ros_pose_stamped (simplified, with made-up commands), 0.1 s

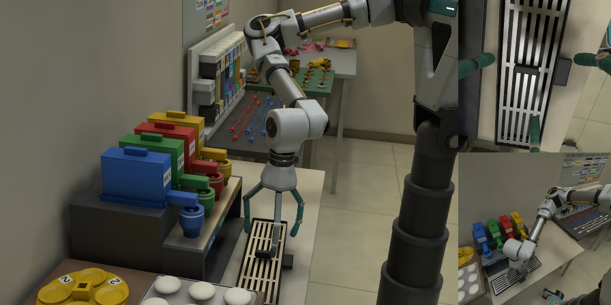R 425 28 78, 4 -2 -100, -73 68 -4, 115, tips 0 -65 200, 55 32 199, -55 32 199. Base. Camera 765 1079 742, -20 -91 -37, -98 20 3
pose: {position: {x: 0.4246, y: 0.0277, z: 0.0782}, orientation: {x: -0.401, y: 0.916, z: -0.019, w: 0.013}}
gripper: {position: 0.1147}
thumb: {thumb_x: 0.0000, thumb_y: -0.0645, thumb_z: 0.1995}
index: {index_x: 0.0548, index_y: 0.0320, index_z: 0.1993}
middle: {middle_x: -0.0547, middle_y: 0.0319, middle_z: 0.1994}
base: {forward: 0.0000, left: 0.0000, turn_left: 0.000}

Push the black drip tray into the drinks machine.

pose: {position: {x: 0.4203, y: 0.0281, z: 0.0603}, orientation: {x: -0.554, y: 0.832, z: -0.031, w: 0.019}}
gripper: {position: 0.1442}
thumb: {thumb_x: 0.0000, thumb_y: -0.0805, thumb_z: 0.1995}
index: {index_x: 0.0698, index_y: 0.0410, index_z: 0.1993}
middle: {middle_x: -0.0697, middle_y: 0.0409, middle_z: 0.1994}
base: {forward: -0.0001, left: 0.0000, turn_left: 0.000}
